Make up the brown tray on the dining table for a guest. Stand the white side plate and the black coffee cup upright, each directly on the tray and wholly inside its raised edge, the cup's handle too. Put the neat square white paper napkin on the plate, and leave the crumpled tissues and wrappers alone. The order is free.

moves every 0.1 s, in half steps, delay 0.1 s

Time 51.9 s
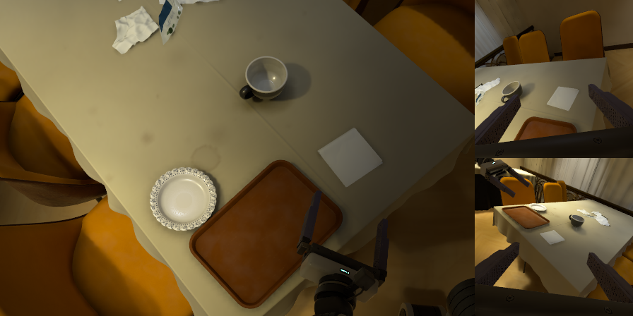C567 R656751360408535516514491599128e744769292 L544753330526538589591522464128e568769222

hold
L494504499500502502500
L484508500501502506500
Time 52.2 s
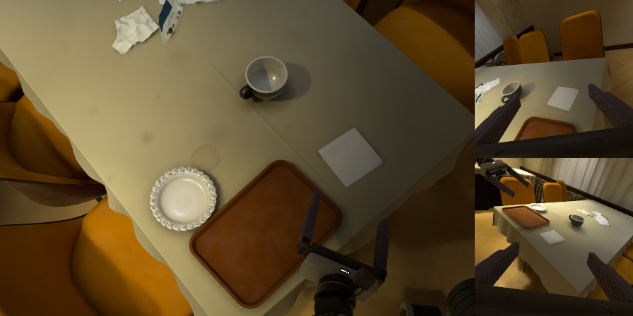C567 R656751360408535516514491599128e744769292 L544754329526538589590522463128e567769222

L464518499502506514500
L440530498501508524487
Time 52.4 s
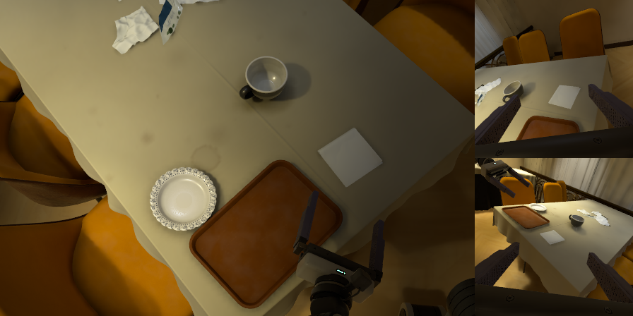C567 R656751360408535516514491599128e744769292 L540755329526539588588527462128e566769223

L420540497502512533500
L407546497503514537478
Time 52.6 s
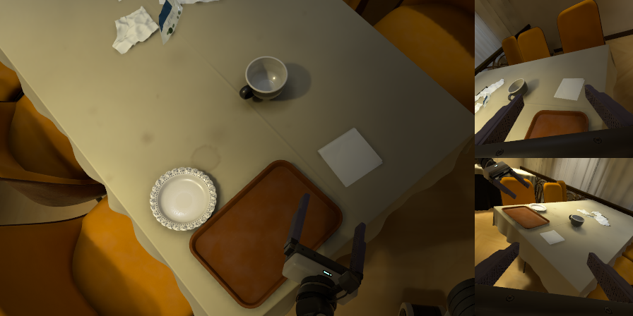C567 R656751360408535516514491599128e744769292 L532760329525541587583538458115e562769225

L399548498503514539500
L397548498503514541477
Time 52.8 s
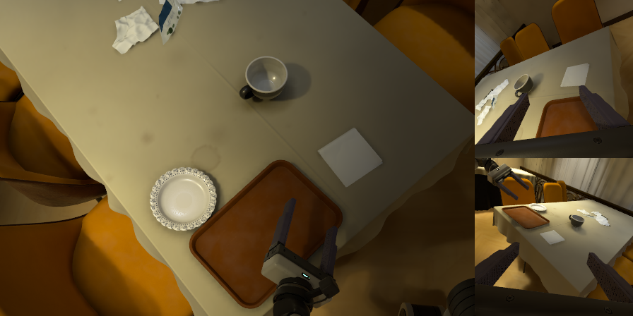C567 R656751360408535516514491599128e744769292 L521765329524543587574549454093e556769227

L398548496503514541500
L397548498503514539477
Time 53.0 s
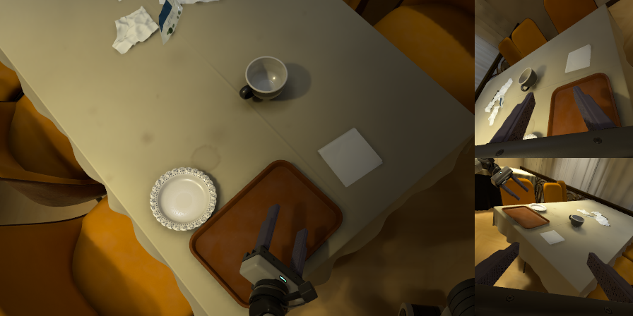C567 R656751360408535516514491599128e744769292 L510770328523546586563560451071e551769230

L395546500503512539500
L395544500503512541481
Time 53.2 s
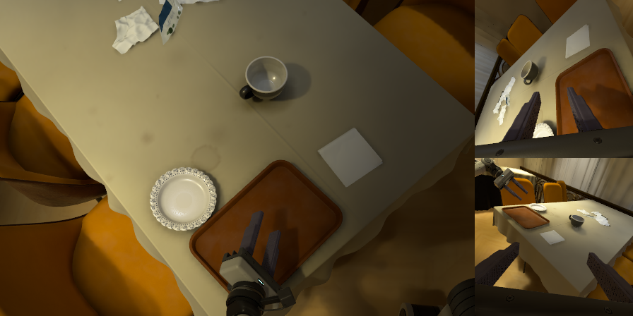C567 R656751360408535516514491599128e744769292 L498775329521548585551569449049e545768234

L395542498503512541500
L393540500503514541492
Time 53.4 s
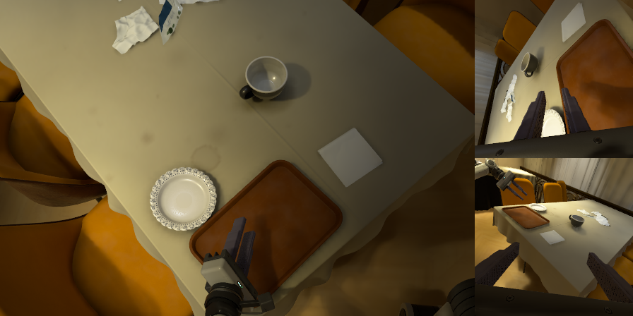C567 R656751360408535516514491599128e744769292 L487780328518549585538576448031e539766238

L391540501503514541500
L391540501503512541500
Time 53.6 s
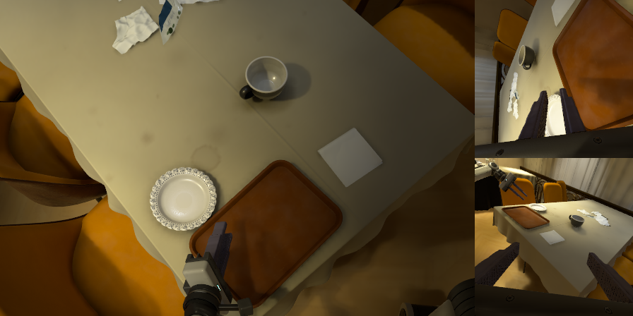C567 R656751360408535516514491599128e744769292 L475784328516551585523582447023e533764243

L399536500503510537500
L411530502502510533500
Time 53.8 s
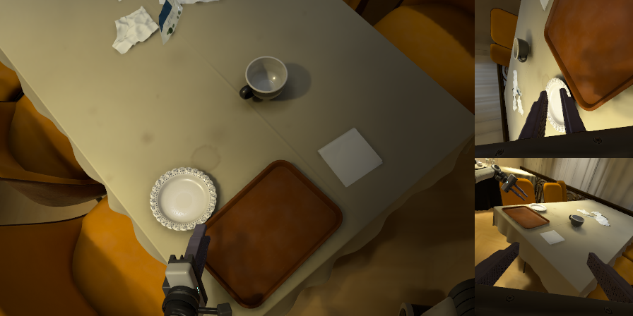C567 R656751360408535516514491599128e744769292 L464788328513551585509585448023e527760248

L431524503500508526500
L453516502500504518500
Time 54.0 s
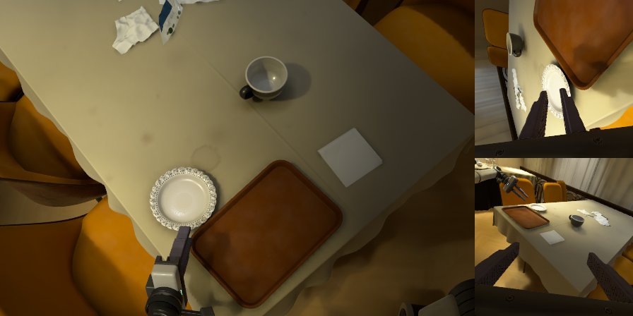C567 R656751360408535516514491599128e744769292 L457791329512552585498585448023e522757253

L474508498501500510500
hold
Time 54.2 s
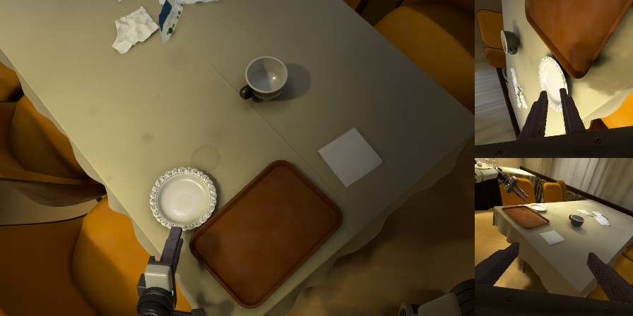C567 R656751360408535516514491599128e744769292 L454792329510552585495585448023e520755255

hold
hold
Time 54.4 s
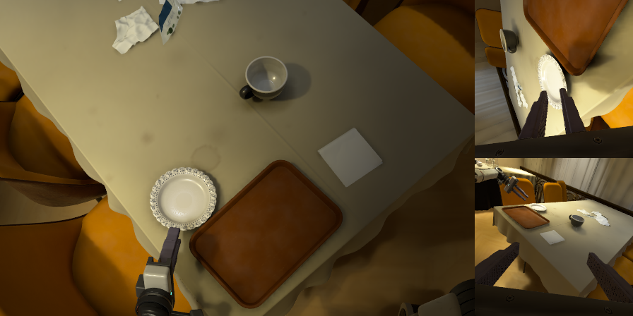C567 R656751360408535516514491599128e744769292 L454792329510552585494586448023e520755255

L500502502
L499506504
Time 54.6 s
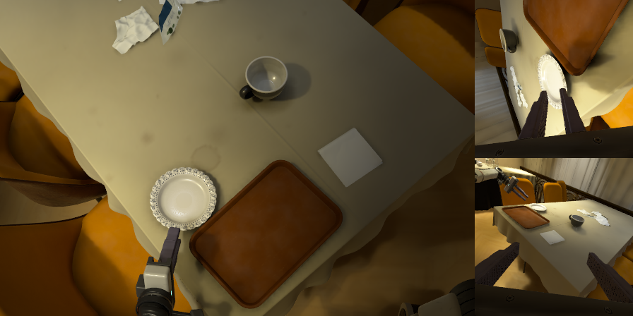C567 R656751360408535516514491599128e744769292 L454792329509552585495585448023e520755255

L499512508
L500522516
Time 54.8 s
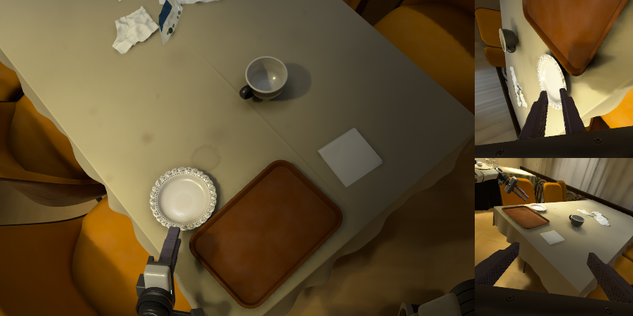C567 R656751360408535516514491599128e744769292 L453793329509552585495586448023e520755256

L501532522
L502534527
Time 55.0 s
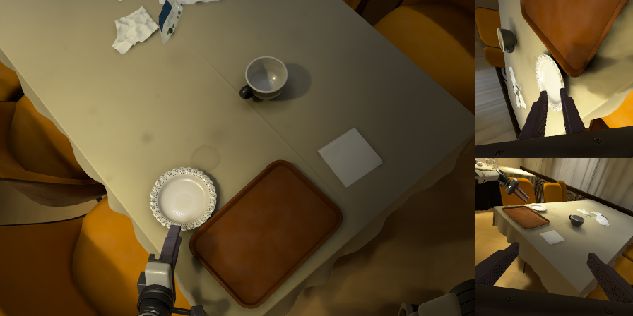C567 R656751360408535516514491599128e744769292 L453796332510552585495586448023e520756258

L504532527
L502526527
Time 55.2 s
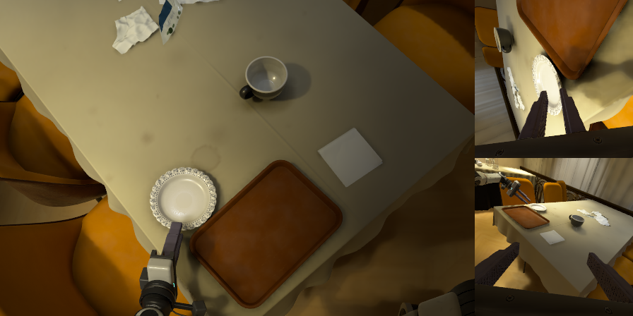C567 R656751360408535516514491599128e744769292 L454800335510552585495585448023e520757260

L501518524
L501514522
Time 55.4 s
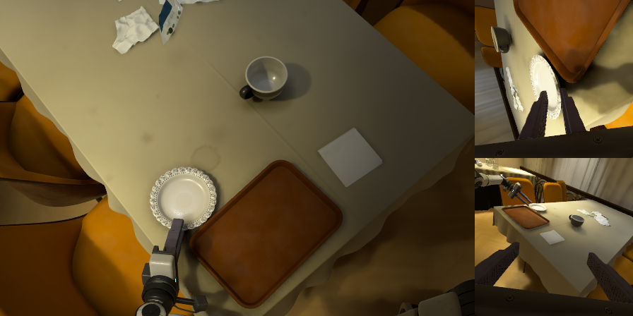C567 R656751360408535516514491599128e744769292 L454802338510552585495586448023e520757262

L502510518
L502508512
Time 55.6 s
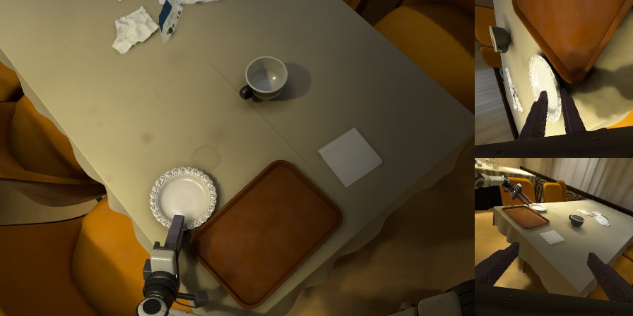C567 R656751360408535516514491599128e744769292 L454803340510552585495586448023e520757264

L501504506
hold
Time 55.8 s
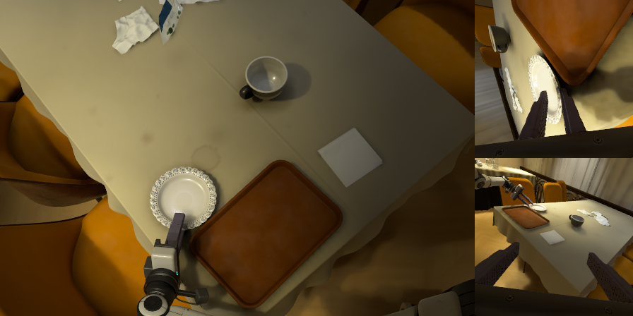C567 R656751360408535516514491599128e744769292 L454804341509552585495585448023e520758264

L500502502
L500502502500500500477
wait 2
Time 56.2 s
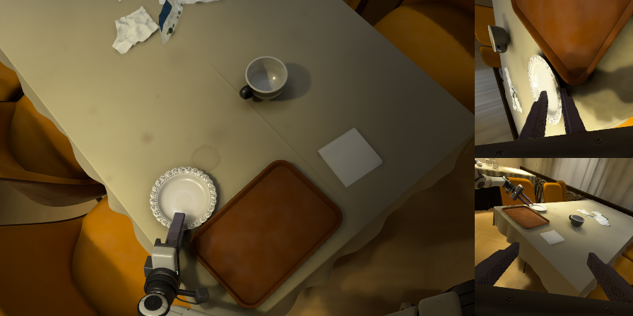C567 R656751360408535516514491599128e744769292 L454804341509552585495585448022e520758264

hold
hold
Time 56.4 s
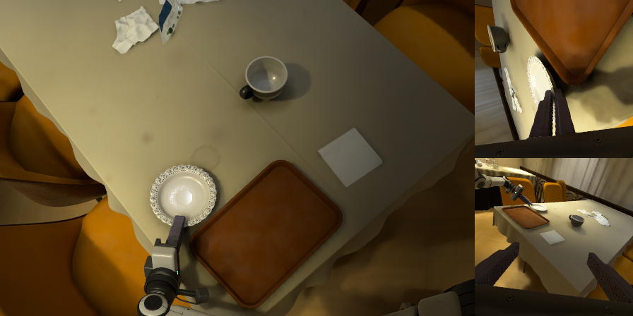C567 R656751360408535516514491599128e744769292 L454804341509552585495585448005e520758265

hold
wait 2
L500492500
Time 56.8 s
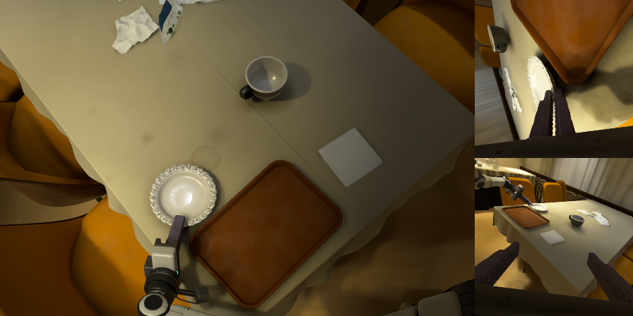C567 R656751360408535516514491599128e744769292 L454804341509552585495585448005e520758265

L500482500502500500500
L502466498506500501500
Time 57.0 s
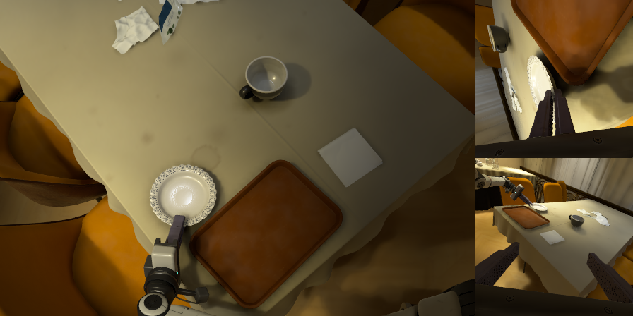C567 R656751360408535516514491599128e744769292 L454803341509552585495585448005e520758264

L505456495510500499500
L516454486510498499500
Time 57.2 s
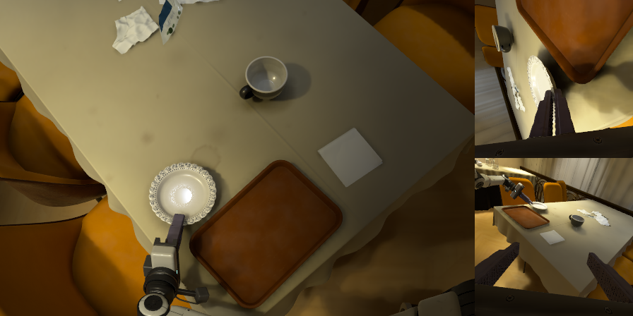C567 R656751360408535516514491599128e744769292 L455798340509550586495587451005e521758262

L532460474508496499500
L552470459504494499500
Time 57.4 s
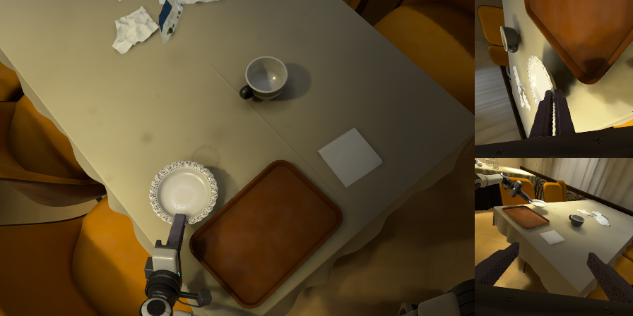C567 R656751360408535516514491599128e744769292 L458794338508548588495588453005e525762257

L568482445502492498500
L577492436500490500500
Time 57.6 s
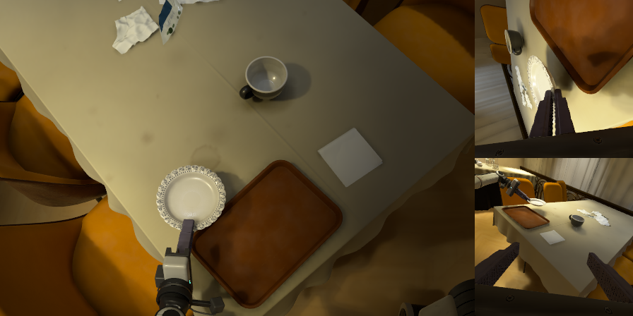C567 R656751360408535516514491599128e744769292 L465792332505548588498588452005e533767248

L584494435500492500500
L588496435500492500500e596522430
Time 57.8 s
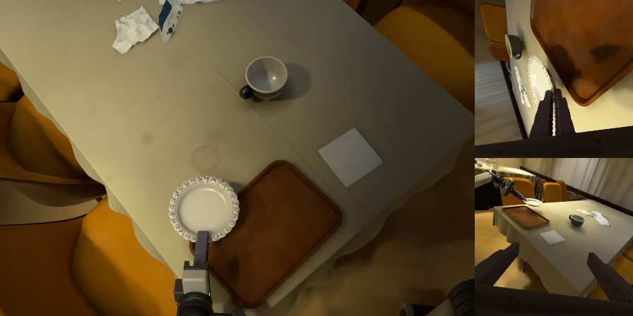C567 R656751360408535516514491599128e744769292 L474791324501549587499587451005e543771240

L585496437500492498500e597516437
L578496444500492498500
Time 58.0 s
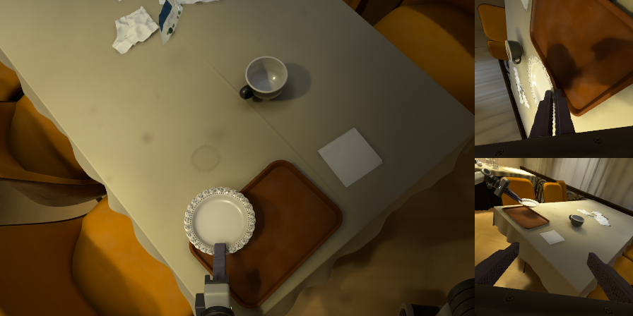C567 R656751360408535516514491599128e744769292 L483791317497549587501587451005e554772233

L569498453500494500500
L551498469500498500500
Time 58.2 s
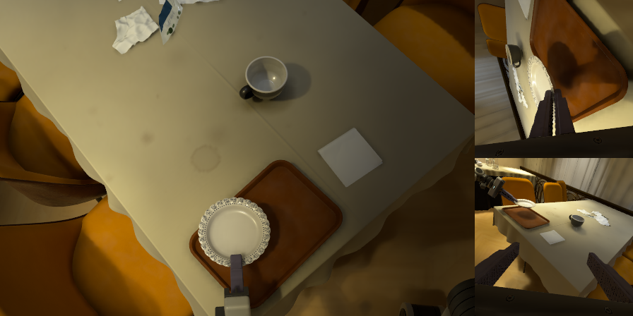C567 R656751360408535516514491599128e744769292 L491791312495550587503587450005e564773229

L531498482500500500500
L513500492
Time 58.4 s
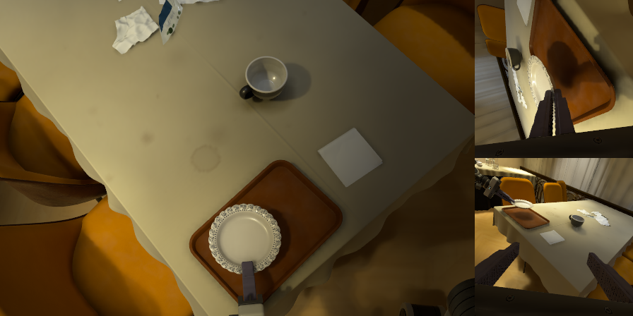C567 R656751360408535516514491599128e744769292 L494791310494550586503587450005e567773227

hold
hold
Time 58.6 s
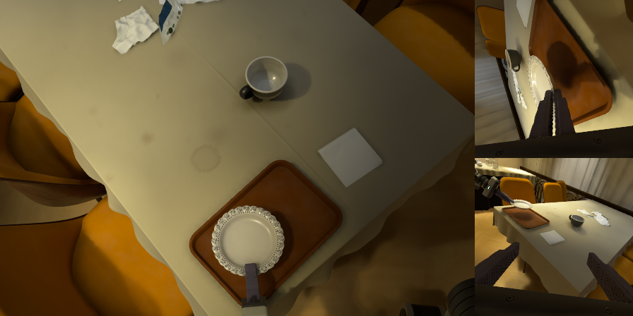C567 R656751360408535516514491599128e744769292 L495791309495550586503586450005e568773227

L500498502
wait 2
L500506500
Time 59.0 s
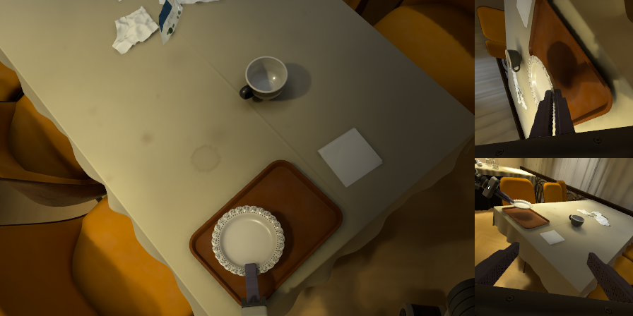C567 R656751360408535516514491599128e744769292 L495791309495550586503586450005e568773227

L500514500
L502524500
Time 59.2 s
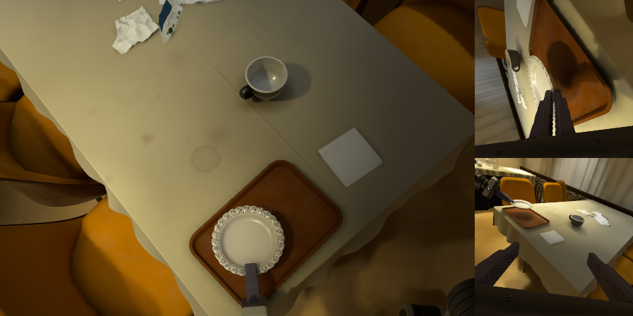C567 R656751360408535516514491599128e744769292 L495792309495550586503587450005e568773227

L502530500
L500534498
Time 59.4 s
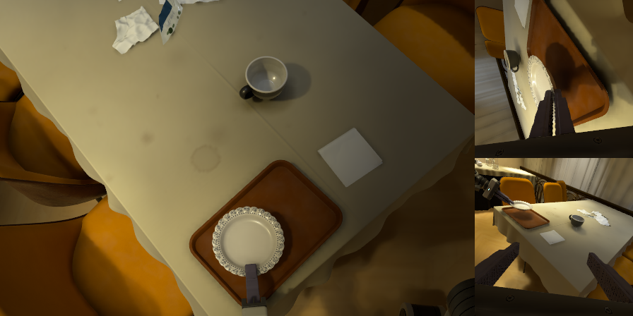C567 R656751360408535516514491599128e744769292 L495795309495550586503587450005e569774228

L500534498
L500526500
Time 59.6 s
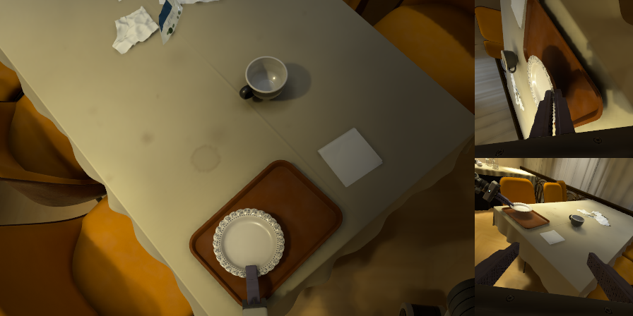C567 R656751360408535516514491599128e744769292 L495799309495550586503587450005e570775229

L500518500
L500512500
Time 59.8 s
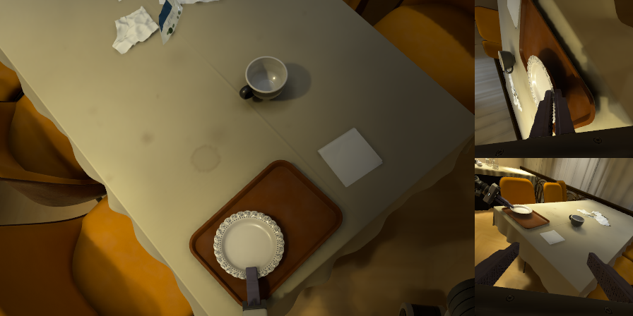C567 R656751360408535516514491599128e744769292 L495801309495550586503587450005e570775229

L500506500500500500514
L500502500
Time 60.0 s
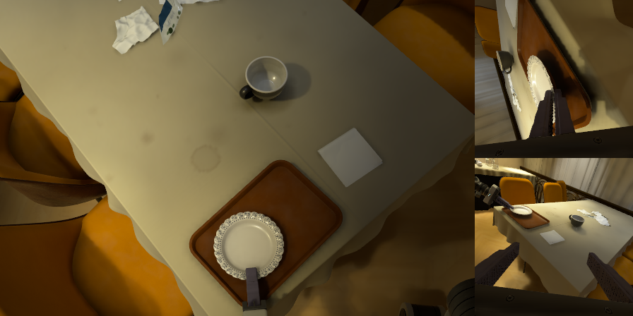C567 R656751360408535516514491599128e744769292 L495803309495550586503587450005e570776230

hold
hold
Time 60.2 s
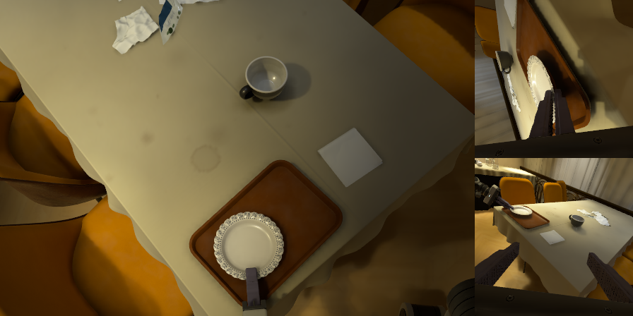C567 R656751360408535516514491599128e744769292 L495803309495550586503586450008e570775230

hold
hold
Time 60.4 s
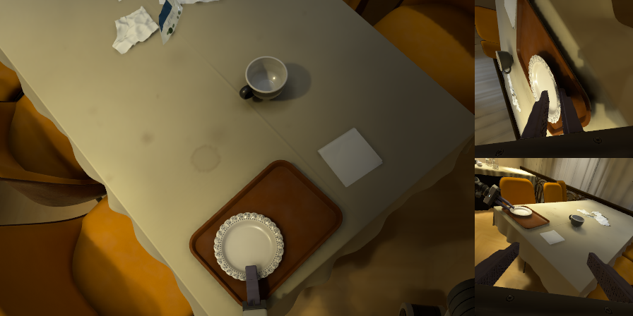C567 R656751360408535516514491599128e744769292 L495803309495550586503587450019e570775230

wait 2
L501498496
L501496490
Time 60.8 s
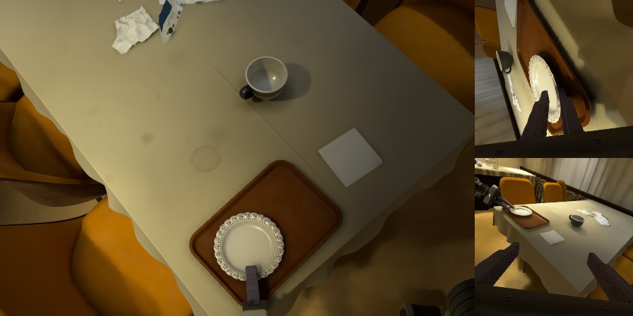C567 R656751360408535516514491599128e744769292 L495803309495550586503587450019e571775230

L503488480
L501480476
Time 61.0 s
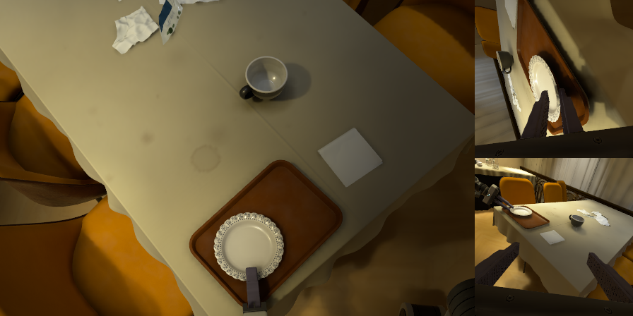C567 R656751360408535516514491599128e744769292 L495802307495550586503587450019e571775228

L503468476500500498500
L506458485499500496500
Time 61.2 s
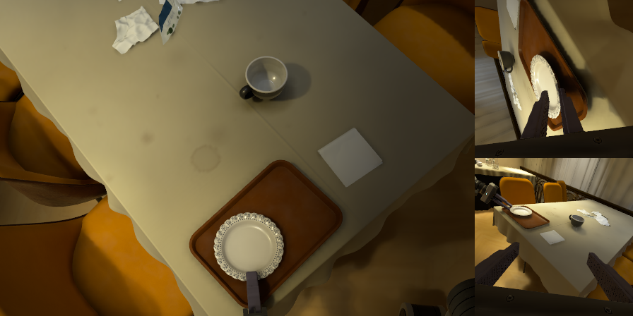C567 R656751360408535516514491599128e744769292 L496798305495550586503587450019e571773227

L515458508495500491500
L525464536490500485500
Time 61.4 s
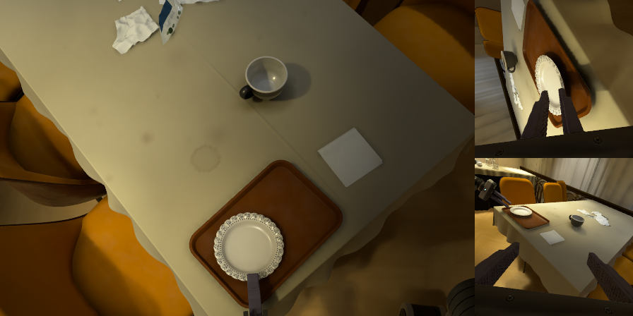C567 R656751360408535516514491599128e744769292 L497794305496552586506586449019e570772225

L538482562485502476500
L548498577484502470503
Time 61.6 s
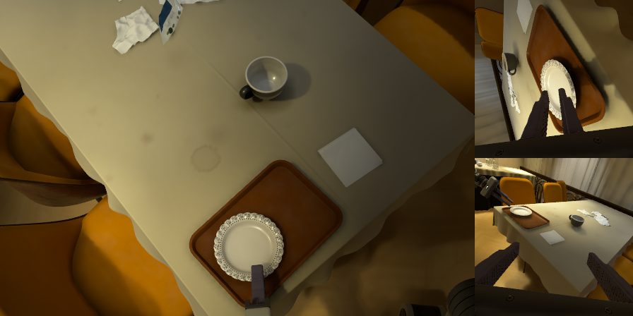C567 R656751360408535516514491599128e744769292 L501791311501556583513582444019e566771224

L555506588482502467500e448502527
L556506590480502467505e438504538
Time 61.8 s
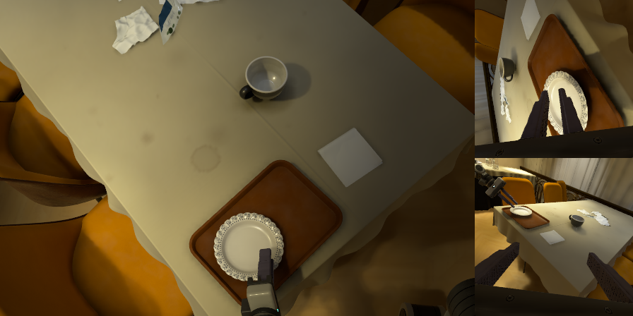C567 R656750360408535516514491599128e744769292 L507792321509561578522576438019e561771227

L556506592480502467500
L556506590480502467504
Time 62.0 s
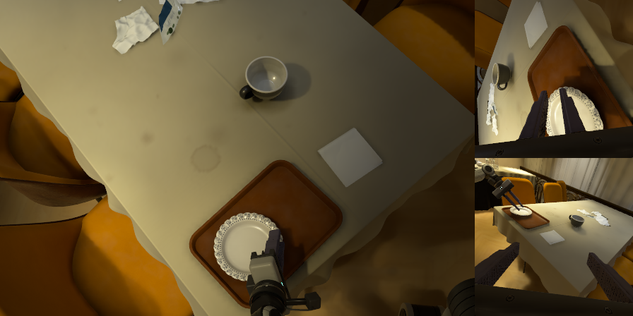C567 R656751360408535516514491599128e744769292 L513793331518566573530567433024e553771232

L554504590481500465500
L556504590481500465500
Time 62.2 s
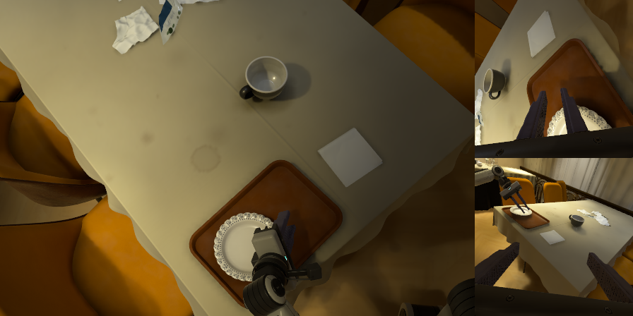C567 R656751360408535516514491599128e744769292 L519793341527568568538558428026e545771239

L556504590480502467500
L556502590480502467504
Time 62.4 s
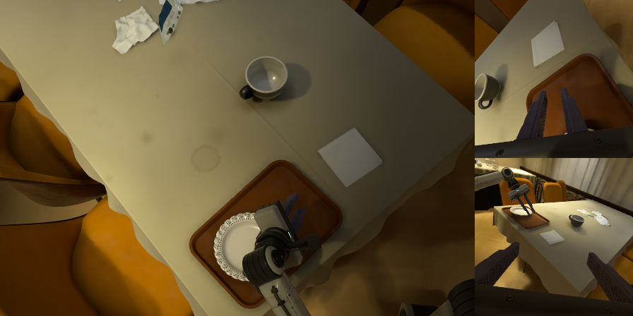C567 R656751360408535516514491599128e744769292 L525794351536569563544547423026e538771247

L556502590481500465500
L554502592481500465500
